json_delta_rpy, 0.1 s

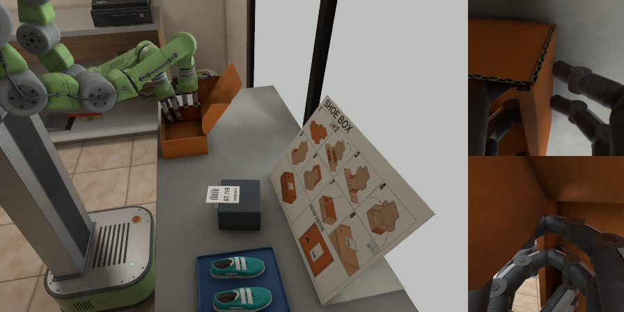R 488 103 85, 0 26 -97, 0 -97 -26, 0, tips 18 -4 144, 18 5 146, -18 6 146, -18 -3 145. L 426 113 26, 24 -18 -95, 2 98 -18, 8, tips 18 12 143, 18 -12 144, -18 -13 144, -18 11 143. Base. Camera 483 -938 658, 12 77 -63, 98 -18 -2

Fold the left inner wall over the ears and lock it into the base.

{"left": {"position": {"x": -0.3, "y": 0.2, "z": 0.4}, "grip": 0.09, "thumb": {"thumb_x": 0.0, "thumb_y": 1.5, "thumb_z": 1.1}, "index": {"index_x": 0.0, "index_y": -2.4, "index_z": 0.8}, "middle": {"middle_x": 0.0, "middle_y": -1.4, "middle_z": 0.7}, "ring": {"ring_x": 0.0, "ring_y": 1.5, "ring_z": 0.8}}}
